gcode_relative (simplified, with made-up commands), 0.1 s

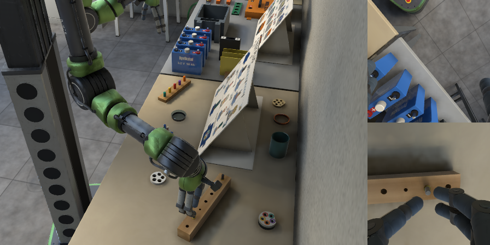R 370 -484 929, 0 -10 -99, -55 -83 8, 13, tips 0 -16 145, 12 15 147, -12 15 146. L 272 420 1042, 0 0 -100, -51 86 0, 126, tips 0 75 145, 12 -74 147, -12 -74 147. Base. Camera 303 -1180 1802, 5 77 -64, 100 -7 0

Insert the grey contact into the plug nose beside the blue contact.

T1 G91 G1 X-0.1 Y-0.2 Z-4.1 A0.0 B0.0 C0.0 S13.4
